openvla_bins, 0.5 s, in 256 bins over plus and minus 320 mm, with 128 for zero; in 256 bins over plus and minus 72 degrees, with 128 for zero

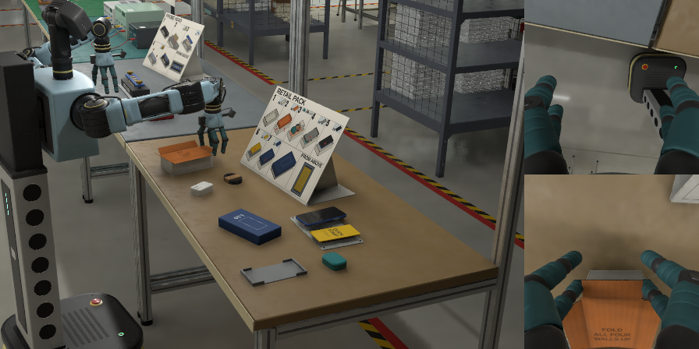R -174 -96 2639, -2 92 39, 56 33 -76, 61, tips 18 -39 131, 19 39 131, -19 41 131, -19 -40 131. L -595 -336 2831, -1 93 38, 54 32 -78, 112, tips 19 66 131, 19 -66 131, -19 -66 131, -19 66 131. Base. Camera 962, 1 -93 -38

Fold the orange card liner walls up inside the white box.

128 128 128 128 128 128 170 128 125 128 128 131 128 128 131 128 128 125 128 128 128 128 128 128 128 255 128 128 128 128 128 128 128 128 128 128 128 128 128 128 128
